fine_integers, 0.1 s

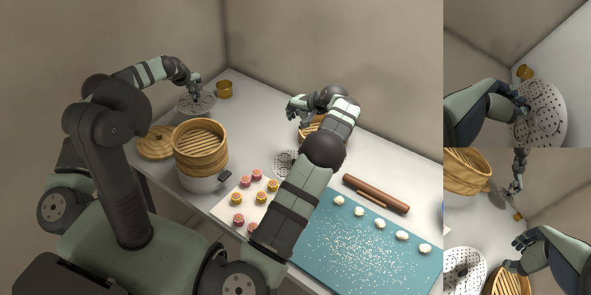R 661 -98 160, 6 12 -99, 50 86 13, 30, tips 12 18 104, 18 60 105, 3 61 105, -11 61 102. L 704 272 112, 0 0 -100, -99 -11 0, 8, tips 13 -28 104, 20 -47 105, 5 -50 105, -8 -35 49. Base. Camera -239 -384 1022, 60 36 -72, 45 -89 -7
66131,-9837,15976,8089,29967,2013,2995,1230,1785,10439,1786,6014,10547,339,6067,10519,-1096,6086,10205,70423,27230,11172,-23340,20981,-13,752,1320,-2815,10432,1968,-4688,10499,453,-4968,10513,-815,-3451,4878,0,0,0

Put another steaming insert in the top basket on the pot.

66141,-9848,15972,8095,29968,2003,3009,1240,1772,10441,1790,6020,10545,343,6073,10515,-1093,6059,10200,67974,25725,15590,-23459,20906,124,0,1315,-3517,10231,1907,-4403,10401,453,-4509,10319,-812,-3474,4858,-13,-22,4
